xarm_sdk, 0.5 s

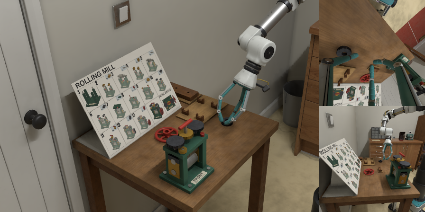R 399 -206 69, 36 40 -84, 20 85 49, 39, tips 0 -56 199, 9 6 199, -10 5 199. Base. Camera 198 1083 972, 28 -79 -54, -95 -30 -6
arm.set_servo_cartesian([399.3, -206.2, 69.2, 150.0, 13.0, 159.6])
arm.set_gripper_position(188)
arm.move_thumb(0.0, -55.6, 199.2)
arm.move_index(9.0, 5.6, 199.5)
arm.move_middle(-9.7, 5.4, 199.4)
base.move(0.0, 0.0, 0.0)

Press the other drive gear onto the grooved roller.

arm.set_servo_cartesian([377.4, -269.0, 67.5, 179.5, 20.0, 199.7])
arm.set_gripper_position(187)
arm.move_thumb(0.0, -56.0, 199.6)
arm.move_index(8.9, 5.5, 199.5)
arm.move_middle(-10.1, 5.7, 199.3)
base.move(-0.1, 0.1, 0.0)
